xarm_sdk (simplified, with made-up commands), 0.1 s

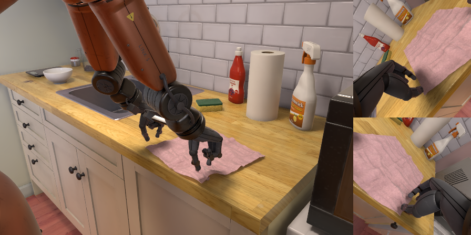R 546 14 42, 0 0 -100, 100 7 0, 11, tips 13 23 104, 13 56 105, 6 36 62, -8 34 55. L 527 218 42, 0 0 -100, -100 -7 0, 11, tips 13 -23 104, 13 -56 105, 5 -37 62, -9 -33 56. Camera 179 -418 385, 52 77 -37, 82 -57 -2
right.set_servo_cartesian([545.8, 14.2, 42.5, 179.8, -0.2, 93.7])
right.set_gripper_position(115)
right.move_thumb(12.9, 22.7, 104.5)
right.move_index(12.6, 56.0, 105.1)
right.move_middle(5.6, 36.4, 61.9)
right.move_ring(-8.4, 34.0, 55.1)
left.set_servo_cartesian([527.4, 217.8, 41.5, 179.8, 0.1, -86.0])
left.set_gripper_position(117)
left.move_thumb(13.0, -22.6, 104.2)
left.move_index(13.1, -55.8, 105.1)
left.move_middle(5.1, -36.7, 62.3)
left.move_ring(-8.7, -33.5, 55.7)

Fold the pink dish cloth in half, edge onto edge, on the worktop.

right.set_servo_cartesian([546.6, 10.3, 26.0, 180.3, -0.2, 92.7])
right.set_gripper_position(119)
right.move_thumb(12.8, 22.1, 105.0)
right.move_index(12.4, 56.2, 105.1)
right.move_middle(5.6, 36.4, 62.0)
right.move_ring(-8.4, 34.0, 55.4)
left.set_servo_cartesian([530.6, 218.3, 25.1, 179.4, 0.0, -86.3])
left.set_gripper_position(118)
left.move_thumb(13.1, -22.8, 104.2)
left.move_index(12.8, -55.5, 105.4)
left.move_middle(5.1, -36.8, 62.5)
left.move_ring(-8.7, -33.2, 55.5)
